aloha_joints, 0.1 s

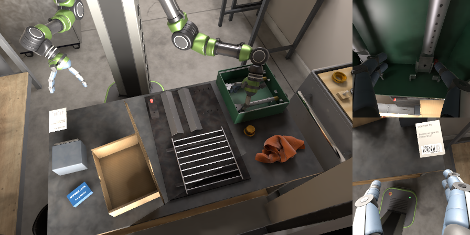R joints 5 -26 137 48 -97 71, 373 -142 134, 48 13 -87, 26 -97 0, 126, tips 0 -75 146, 12 74 147, -12 74 147. L joints 68 22 77 40 -87 133, 357 653 60, 4 -30 -95, 98 21 -3, 101, tips 0 60 145, 12 -58 147, -12 -58 147. Torso joints 649. Base. Camera 1009 386 982, -50 -2 -86, -5 100 0
[1.181, 0.388, 1.342, 0.700, -1.525, 2.329, 0.80, 0.000, 0.060, 0.145, 0.012, -0.058, 0.147, -0.012, -0.058, 0.147, 0.095, -0.450, 2.397, 0.834, -1.688, 1.240, 1.00, 0.000, -0.075, 0.146, 0.012, 0.074, 0.147, -0.012, 0.074, 0.147, 0.649, 0.000, 0.000, 0.000]

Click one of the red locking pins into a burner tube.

[1.187, 0.407, 1.306, 0.698, -1.516, 2.314, 0.79, 0.000, 0.059, 0.145, 0.012, -0.057, 0.147, -0.012, -0.058, 0.147, 0.094, -0.450, 2.397, 0.834, -1.688, 1.240, 1.00, 0.000, -0.075, 0.146, 0.012, 0.074, 0.147, -0.012, 0.074, 0.147, 0.649, 0.000, 0.000, 0.000]
